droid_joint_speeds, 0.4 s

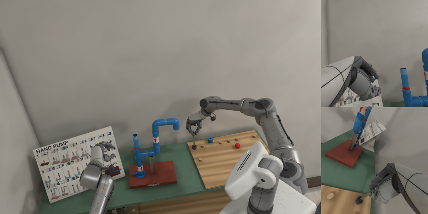R joints 77 61 -91 62 131 -43 -47, 772 -404 142, -1 0 -100, 70 72 0, 1, tips 17 42 134, 25 57 135, 6 61 135, -11 44 69. L joints 48 47 -43 96 48 -20 50, 795 119 303, 33 -69 -65, -81 15 -57, 22, tips 15 -32 134, 25 -70 136, 6 -69 135, -11 -44 71. Torso joints 720. Base. Camera -209 504 1300, 67 -46 -58, -60 -80 -6

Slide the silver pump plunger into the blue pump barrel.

[0.07, 0.06, 0.00, 0.06, -0.03, -0.05, 0.07, 1.00, 0.000, 0.000, 0.000, 0.000, 0.000, 0.000, 0.000, -0.003, 0.001, 0.000, 0.003, -0.010, 0.00, 0.00, 0.00, 0.00, 0.00, 0.00, 0.00, 0.79, 0.000, 0.000, 0.000, 0.000, 0.000, 0.000, 0.000, 0.000, 0.000, 0.000, 0.000, 0.000, 0.000, 0.000, 0.000, 0.000]
